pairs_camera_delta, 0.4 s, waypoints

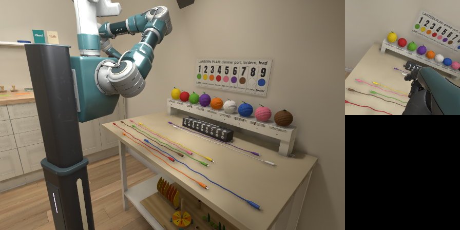R -310 -240 1006, -14 88 45, 86 -11 49, 72, tips 15 -12 123, 15 106 124, 6 44 74, -10 40 67, -21 39 60. Base. Camera 442, 2 -96 -29

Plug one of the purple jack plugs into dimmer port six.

position x=-3 y=+0 z=-4 rotation rx=+0.1 ry=+0.0 rz=-0.2 grip=-1 thumb thumb_x=+0 thumb_y=+0 thumb_z=+0 index index_x=+0 index_y=+0 index_z=+0 middle middle_x=+0 middle_y=+0 middle_z=+0 ring ring_x=+0 ring_y=-1 ring_z=+0 little little_x=+0 little_y=+1 little_z=+0 | base forward=+21 left=-7 turn_left=+0.0
